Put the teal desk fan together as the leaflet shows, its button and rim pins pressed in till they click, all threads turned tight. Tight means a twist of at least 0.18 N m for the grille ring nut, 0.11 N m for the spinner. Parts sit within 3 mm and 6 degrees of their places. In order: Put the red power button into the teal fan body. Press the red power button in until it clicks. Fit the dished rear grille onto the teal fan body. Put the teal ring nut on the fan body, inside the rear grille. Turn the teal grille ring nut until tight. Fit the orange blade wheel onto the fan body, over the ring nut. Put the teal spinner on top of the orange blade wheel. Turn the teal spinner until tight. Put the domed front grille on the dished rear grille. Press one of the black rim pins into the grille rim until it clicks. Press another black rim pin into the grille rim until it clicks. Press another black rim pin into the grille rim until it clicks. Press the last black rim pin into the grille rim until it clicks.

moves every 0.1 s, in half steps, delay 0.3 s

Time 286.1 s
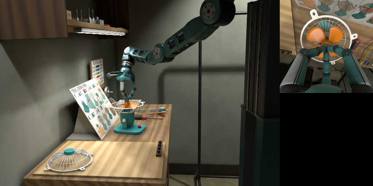C511 R481574618500600500542500591009t500487652i511506652m489506653e530515582

R500510500500618500500
R497510500500620500500
R499510501501620501500
R499510501501612501500
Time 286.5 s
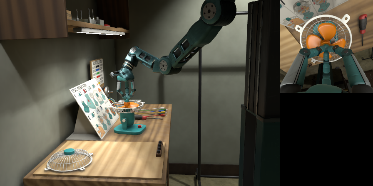C511 R481574618500600500592500539009t500487652i511506652m489506653e537530574

R497508503501574501500
R497508503503530500500
hold
Rt500499501
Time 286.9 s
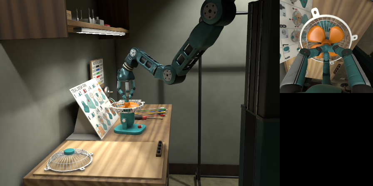C511 R481574617500600499589500455009t500487652i511506652m489507653e539539565

hold
R497500503500500500500
R499492501500494500500
R500492503500456500500m501499499
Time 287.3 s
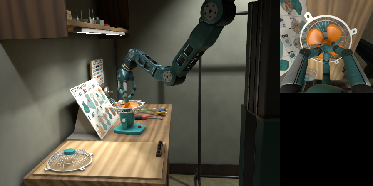C511 R481574617500600500583500444009t500488652i511506652m488507653e539540563

R501494501500414500500
R500496500499392501500
R500498500499386501500m499500500
R500500503501384501500
